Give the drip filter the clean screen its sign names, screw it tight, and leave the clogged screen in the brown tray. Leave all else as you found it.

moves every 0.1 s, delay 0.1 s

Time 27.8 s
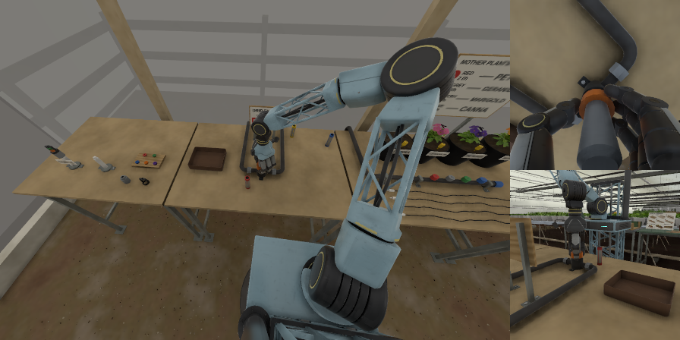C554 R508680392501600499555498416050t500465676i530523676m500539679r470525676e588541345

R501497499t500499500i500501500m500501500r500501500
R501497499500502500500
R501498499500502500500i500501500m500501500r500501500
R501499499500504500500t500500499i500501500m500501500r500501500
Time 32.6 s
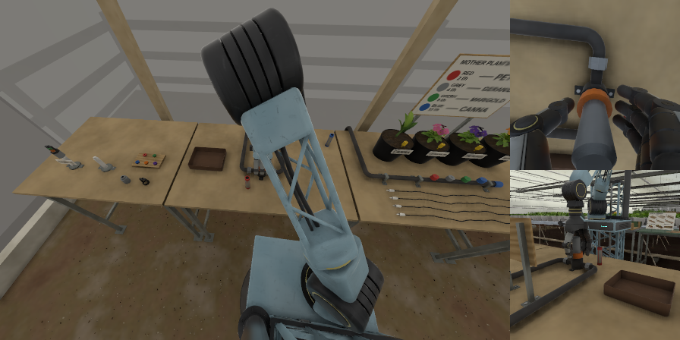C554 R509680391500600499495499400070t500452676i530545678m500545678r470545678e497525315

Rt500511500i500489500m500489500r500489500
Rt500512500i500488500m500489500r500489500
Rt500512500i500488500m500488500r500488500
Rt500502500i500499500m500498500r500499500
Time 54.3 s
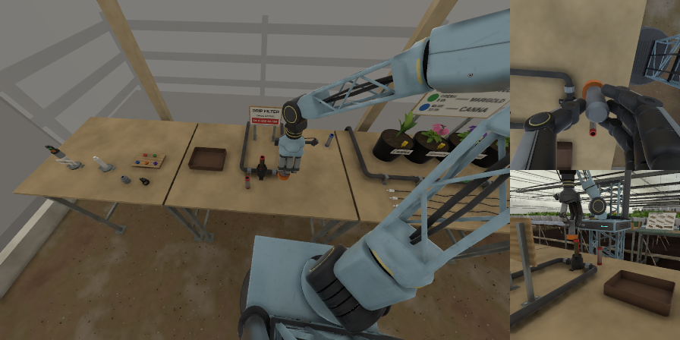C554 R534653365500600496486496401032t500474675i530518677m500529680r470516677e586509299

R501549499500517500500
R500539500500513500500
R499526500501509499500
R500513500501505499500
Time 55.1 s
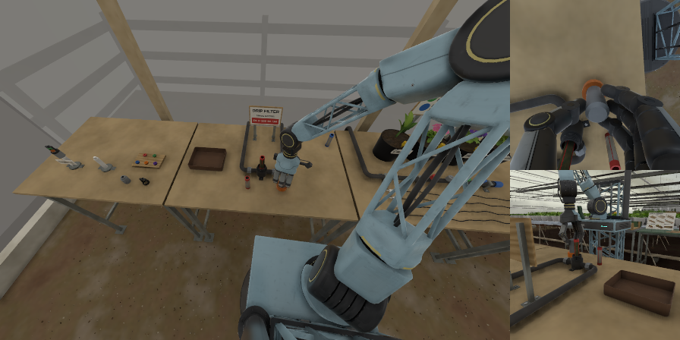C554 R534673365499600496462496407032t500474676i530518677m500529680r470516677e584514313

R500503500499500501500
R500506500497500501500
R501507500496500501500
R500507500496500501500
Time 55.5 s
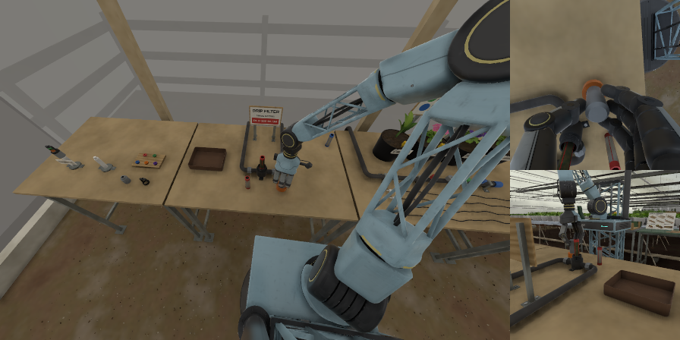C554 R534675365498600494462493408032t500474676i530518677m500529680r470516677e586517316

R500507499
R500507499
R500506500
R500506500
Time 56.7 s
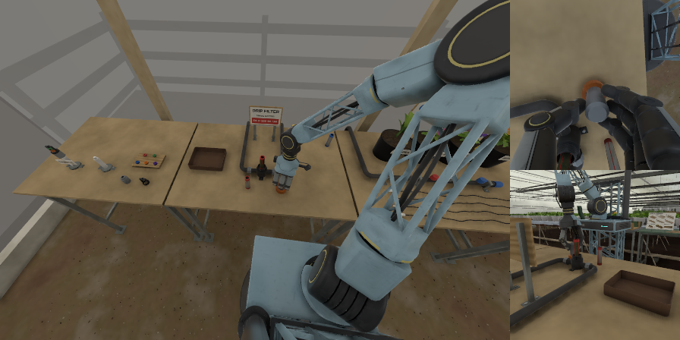C554 R534679365498600491462491408034t500473676i530518677m500530680r470516677e587520320

Rt500499499i500502500m500501500r500502500
Rm500501500
Rt500497500i500504500m500503500r500504500
Rt500493500i500510501m500505499r500510501
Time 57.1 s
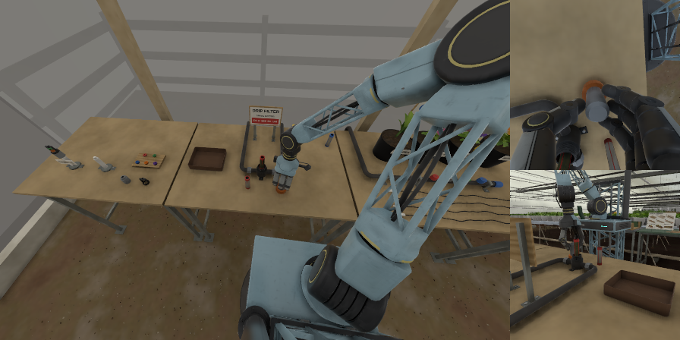C554 R534679365498600491462491408037t500471675i530520677m500532680r470518677e587520320

Rt500490500i500514501m500507499r500516501
Rt500488500i500515501m500508499r500517501
Rt500488500i500514500m500508499r500516500
Rt500492500m500505499r500510500
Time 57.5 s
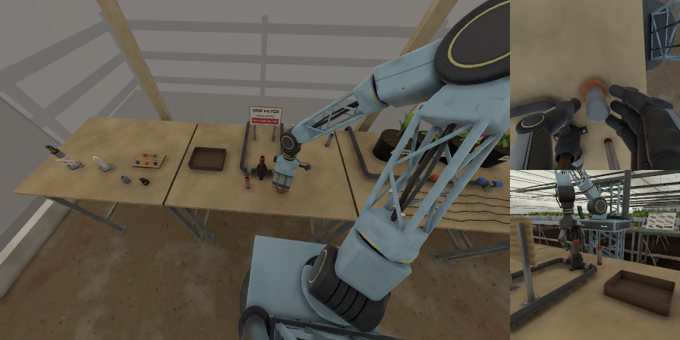C554 R534679365498600491462491408056t500460676i530536678m500540679r470535678e587520320

Rt500496500m500502499r500506500
Ri500502500
R500498500
R500489500501500500500
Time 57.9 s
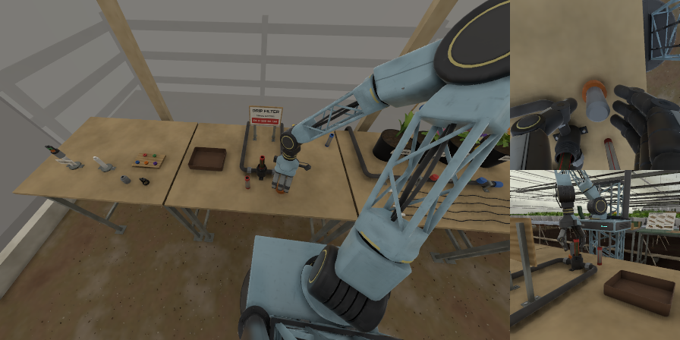C554 R534679365498600491462491408062t500456676i530541678m500542678r470541678e587520320

R500477499502500499500
R499462499503500499500
R497453500504501499500
R494452504504505499500
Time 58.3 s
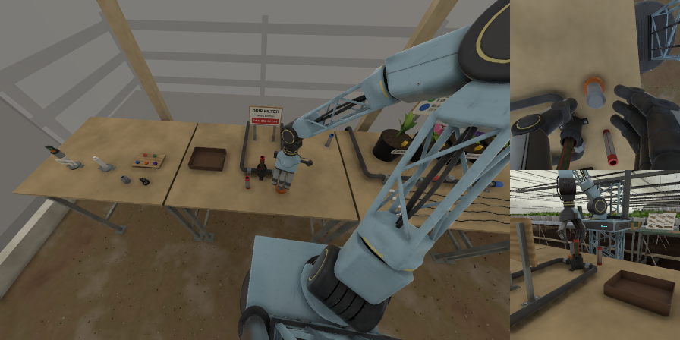C554 R534665365499600495462495408062t500456676i530541678m500542678r470541678e584511306

R489457508504509498500
R485473514502514499500
R483489518501517500500
R483500520500518500500
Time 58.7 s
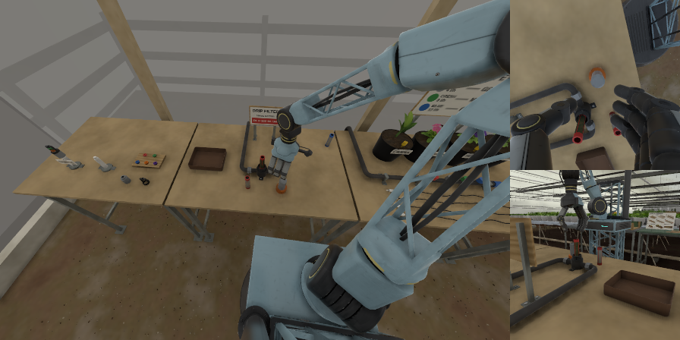C554 R529653370500600499446500416062t500456676i530541678m500542678r470541678e577506299

R482501519500518500500
R482501518500518500500
R483502518500519500500
R483503519500519500500
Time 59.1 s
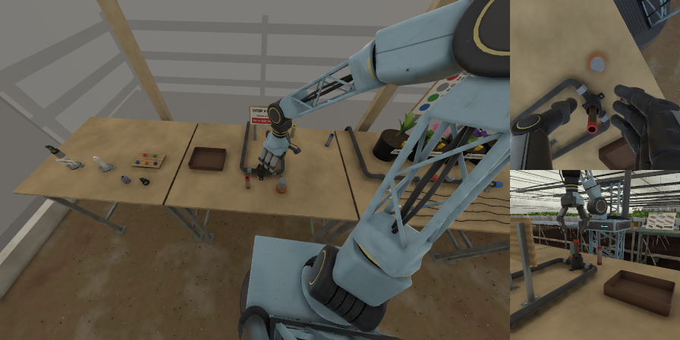C554 R521654378501600499425500434062t500456676i530541678m500542678r470541678e572509307

R482502518500518500500
R482502518500518500500
R483502518501518500500
R483502517501517500500
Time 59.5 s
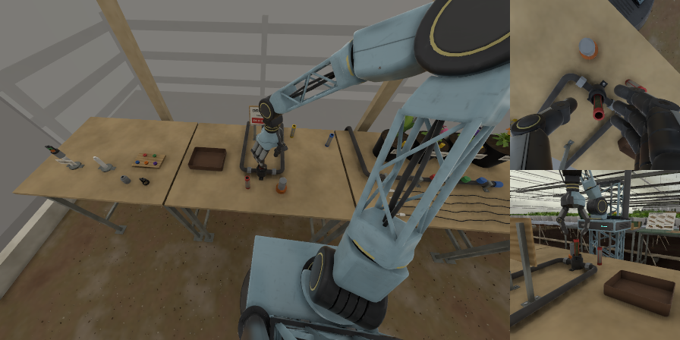C554 R514655386501600499410500456062t500456676i530541678m500542678r470541678e567512315

R485501516501515501500
R488501512500512501500
R492501509500508500500
R496501504501504500500
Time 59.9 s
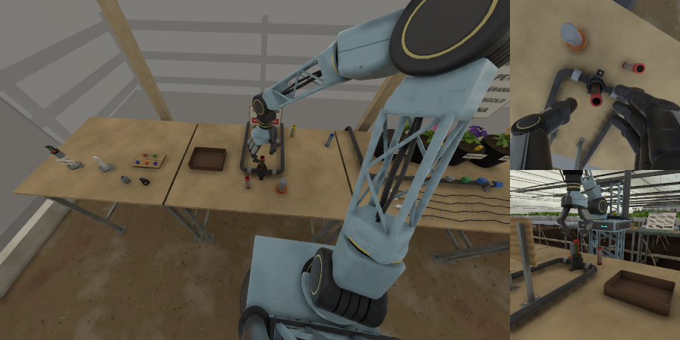C554 R509655391500600498404500473062t500456676i530541678m500542678r470541678e564514320

hold
hold
R500499500500500500500
hold
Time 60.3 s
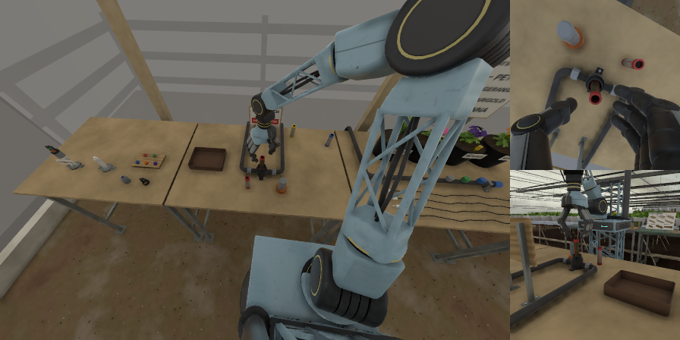C554 R509655391500600499403500474062t500456676i530541678m500542678r470541678e563514320

R500502500t500501500i500499500m500499500r500499500
R501511500t500505500i500495500m500495500r500495500
R501521499t500508500i500492500m500492500r500492500
R501525499t500511500i500489500m500489500r500489500
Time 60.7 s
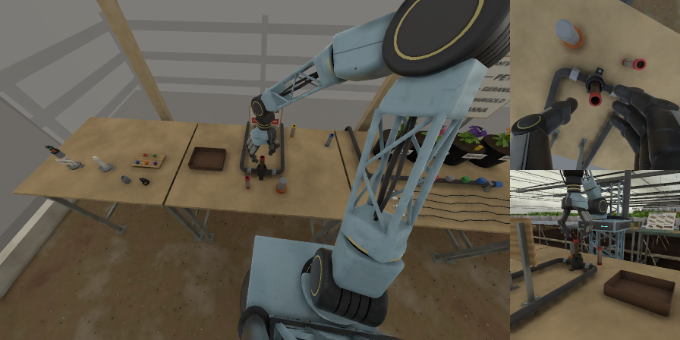C554 R509660391500600499403500474055t500460676i530537678m500538678r470538678e563516322

R500522499t500512500i500489500m500488500r500488500
R500512499t500512500i500489500m500488500r500488500
R500504500t500512500i500489500m500489500r500489500
Rt500512500i500489500m500489500r500489500
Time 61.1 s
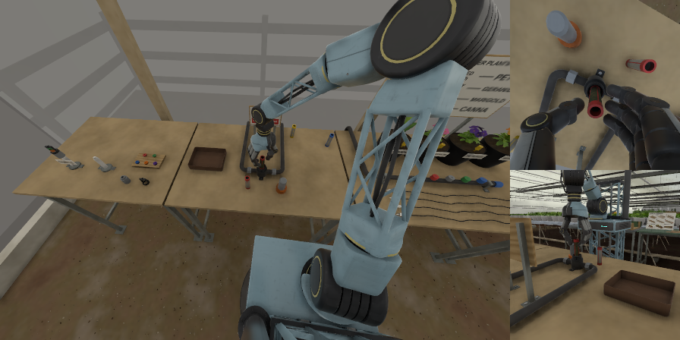C554 R509666391500600499403500474029t500473676i530524678m500525678r470524678e563518326

Rt500501500i500499500m500499500r500499500
Rt500503499i500499500m500499500r500499500
Rt500505497i500500499m500496498r500499499
Rt500507497i500497499
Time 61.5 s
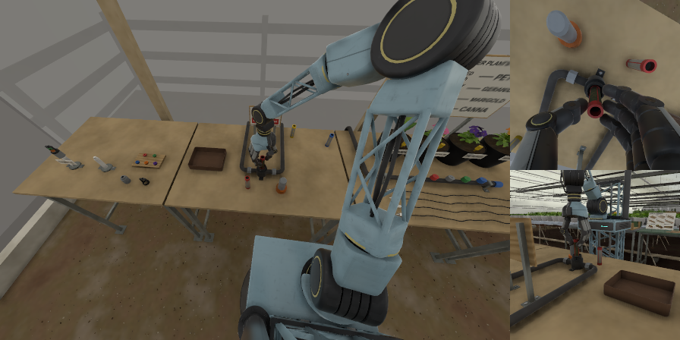C554 R509666391500600499403500474023t500477675i530521678m500523678r470520678e563518326

Rt500507498i500496499m500494498r500496499
hold
hold
Rm500492498
Rr500499500
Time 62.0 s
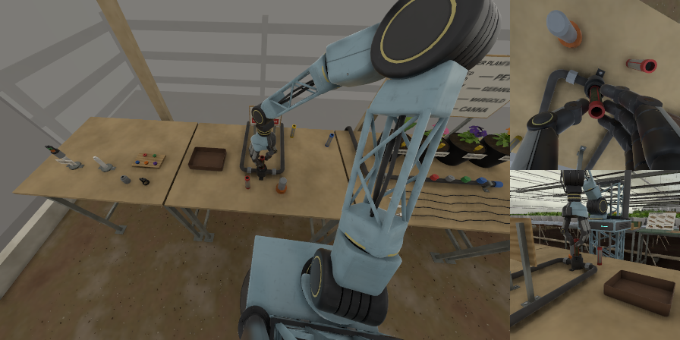C554 R509666391500600499403500474021t500479675i530517677m500523678r470516677e563518326

hold
Ri500499500
R500498500
R500491500
R500482500
R499473500
R496467501
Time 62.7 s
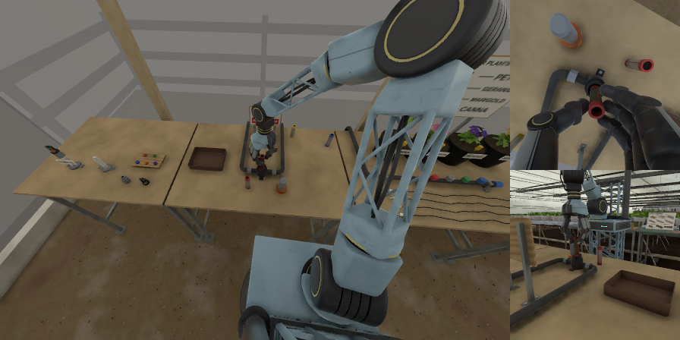C554 R509661391500600499403500474021t500479675i530516677m500523678r470516677e563515322

R484466504
R469468507
R455481510
R448494512500500501500
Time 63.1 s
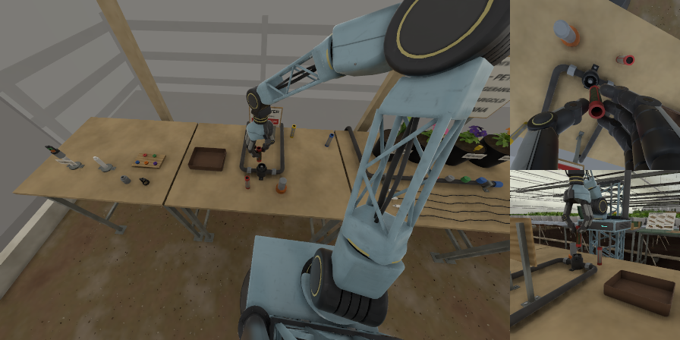C554 R500647394500600500403500474021t500479675i530516677m500523678r470516677e559514320

R446502513
R446503513e478519528
R445502513500500502500e476520527
R445502513e473520524
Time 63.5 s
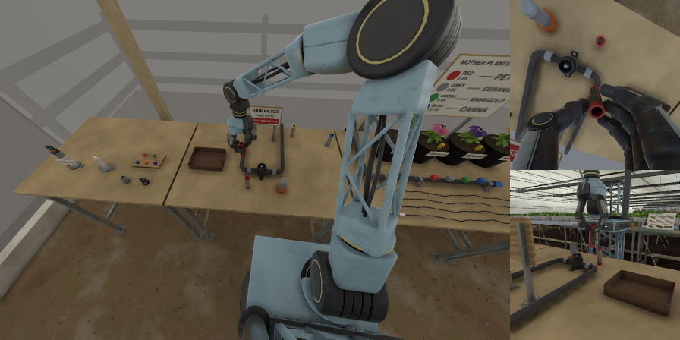C554 R478648399500600499403499474021t500479675i530516677m500523678r470516677e549521332

R446502512e471520521
R446503512501500501500
R447508512501500502500m500491498
R450514512
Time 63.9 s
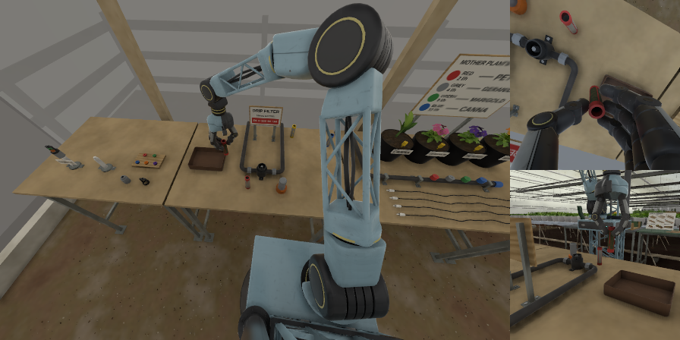C554 R455649405498600499403498475021t500479675i530516677m500523678r470516677e536531341

R461526509
R473536506
R487535503
R497526501
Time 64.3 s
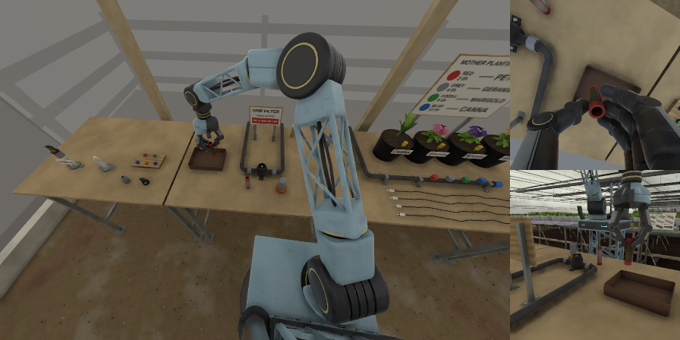C554 R440660409498600499403497474021t500479675i530516677m500523679r470516677e526541348

R501513500
R501504499501500501500
hold
hold
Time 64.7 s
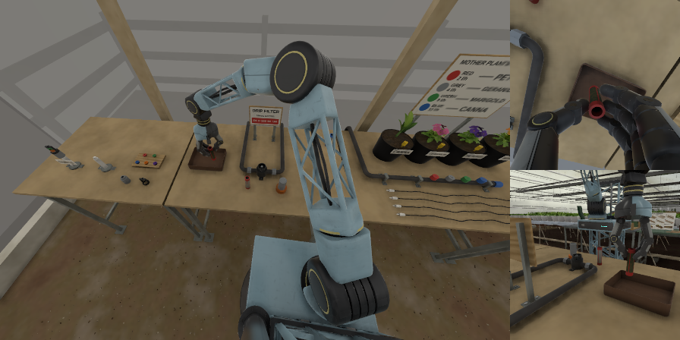C554 R439666409497600500403497474020t500479675i530516677m500523679r470516677e526542349

Rm500490497r500499500
hold
R500503500
R500509500498500501500
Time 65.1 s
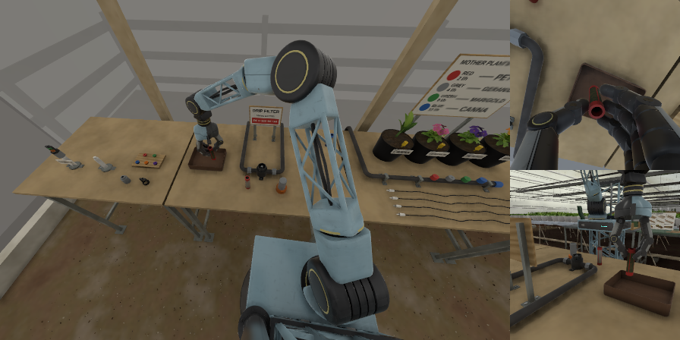C554 R439666409497600500403497475020t500479675i530516677m500522679r470515677e526542349

R501514501497500501500
R501516501
R500515500
R500516499
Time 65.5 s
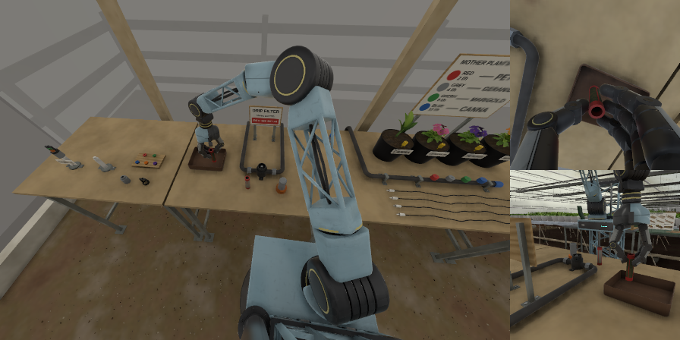C554 R439672409496600498403495475020t500479675i530516677m500522679r470515677e525546352

R501514500
R501509500
R500505499
R500504500
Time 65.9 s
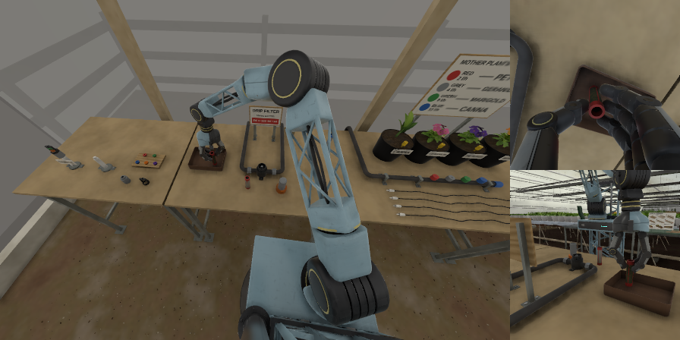C554 R440677409496600498403495475020t500479675i530516677m500522679r470515677e525548353

R500504500
hold
hold
hold
Rt500504499m500492497
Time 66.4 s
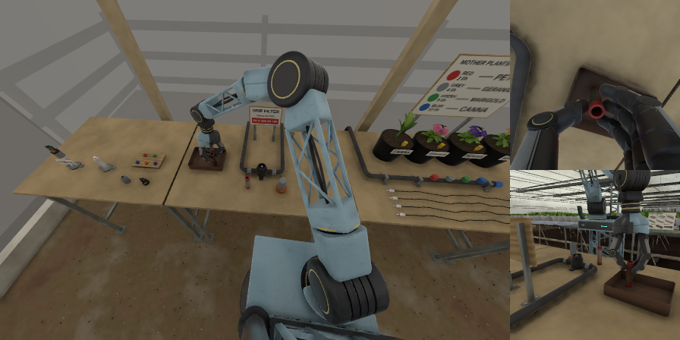C554 R440678409496600498403495475020t500478675i530516677m500522679r470515677e524548354

Rt500501500m500497499
Rt500499500m500501500
Ri500501500r500501500
Rt500499500i500502500m500501500r500502500
Rt500499500m500501500
Rt500497500i500504500m500503500r500504500
Rt500492500i500509501m500506500r500510501
Rt500489500i500513501m500508499r500514501
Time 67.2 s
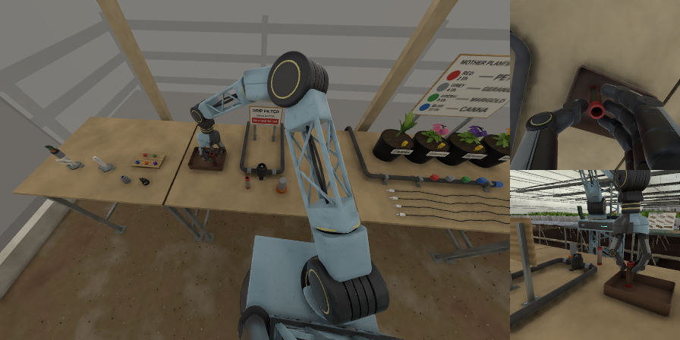C554 R440678409496600498403495475028t500475675i530520677m500527679r470519677e524548354

Rt500487500i500514501m500510499r500515501
Rt500487500i500514500m500511499r500514500
Rt500487500i500513500m500511500r500513500
Rt500492500m500507500
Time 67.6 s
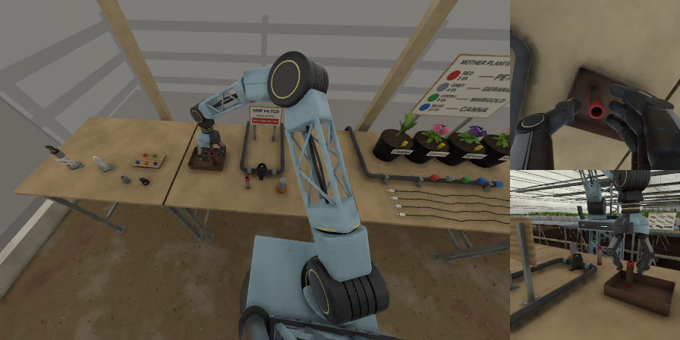C554 R440678409496600498403495475055t500460675i530537678m500538678r470537678e524548354

hold
hold
hold
R500498500
R500489500
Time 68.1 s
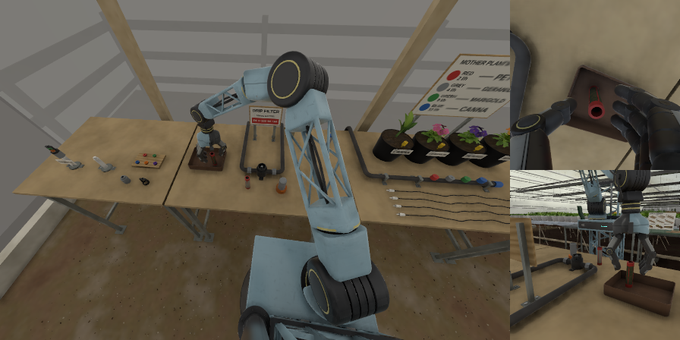C554 R440677409496600498403495475062t500456675i530542678m500542678r470541678e524548354

R500478500500500499500
R502464498501500497500
R506458494501499496500e506479485
R518466484501499497500
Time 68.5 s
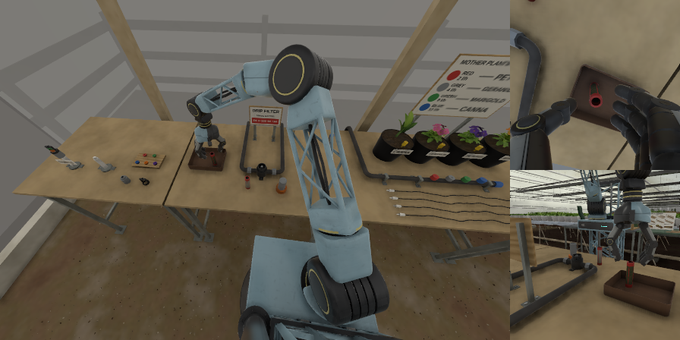C554 R440664408499600499403498474062t500456675i530542678m500542678r470541678e526542349

R532479476500498498500
R539490470500498499500
R540496467500498500500
R541500467499497500500
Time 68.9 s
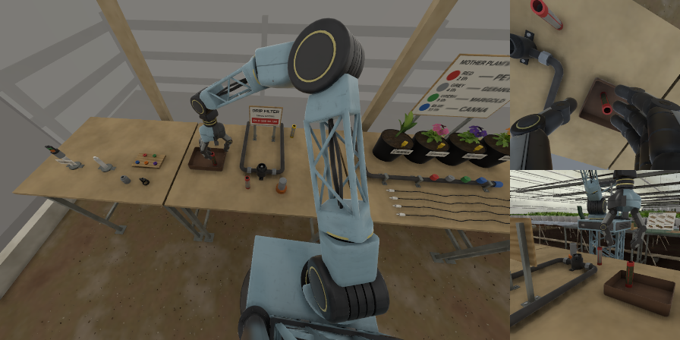C554 R455659396500600500404500472062t500456675i530542678m500542678r470541678e536529339

R541500467499497499500
R541500468499498499500
R541500467499498499500
R542499467499497500500
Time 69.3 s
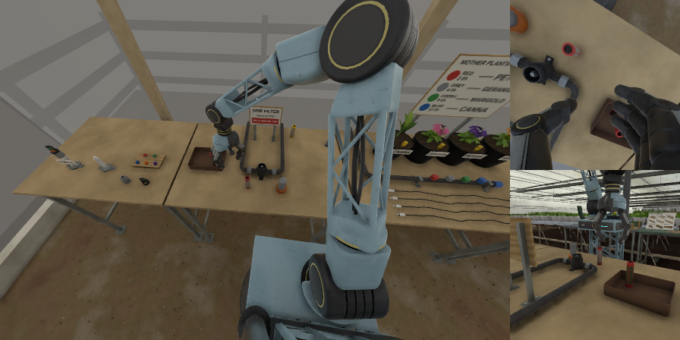C554 R472659382500600500405500468062t500456675i530542678m500542678r470541678e546519328

R540501468499497500500
R536508471
R530515476499498499500
R519519486
